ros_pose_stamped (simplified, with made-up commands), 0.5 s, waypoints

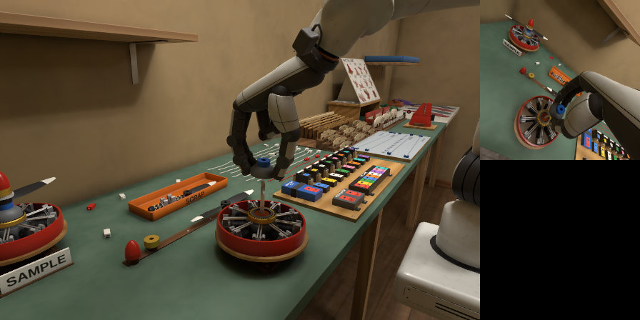R 395 383 162, -1 -5 -100, 100 -1 -1, 39, tips 22 38 176, 33 98 177, 9 98 177, -14 61 79, -31 59 72. Base. Camera 111 821 334, 59 -76 -29, -79 -62 1
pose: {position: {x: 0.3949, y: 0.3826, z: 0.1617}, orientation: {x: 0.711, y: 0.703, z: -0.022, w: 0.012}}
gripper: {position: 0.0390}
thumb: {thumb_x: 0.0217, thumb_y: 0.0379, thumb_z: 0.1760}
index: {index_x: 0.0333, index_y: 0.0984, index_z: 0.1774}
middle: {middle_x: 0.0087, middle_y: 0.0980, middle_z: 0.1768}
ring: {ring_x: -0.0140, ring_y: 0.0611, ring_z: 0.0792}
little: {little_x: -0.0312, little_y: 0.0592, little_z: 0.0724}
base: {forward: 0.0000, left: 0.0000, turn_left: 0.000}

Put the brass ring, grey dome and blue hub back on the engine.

pose: {position: {x: 0.3925, y: 0.3809, z: 0.1307}, orientation: {x: 0.711, y: 0.703, z: -0.021, w: 0.013}}
gripper: {position: 0.0228}
thumb: {thumb_x: 0.0223, thumb_y: 0.0433, thumb_z: 0.1750}
index: {index_x: 0.0333, index_y: 0.0934, index_z: 0.1774}
middle: {middle_x: 0.0087, middle_y: 0.0929, middle_z: 0.1762}
ring: {ring_x: -0.0142, ring_y: 0.0615, ring_z: 0.0789}
little: {little_x: -0.0307, little_y: 0.0592, little_z: 0.0724}
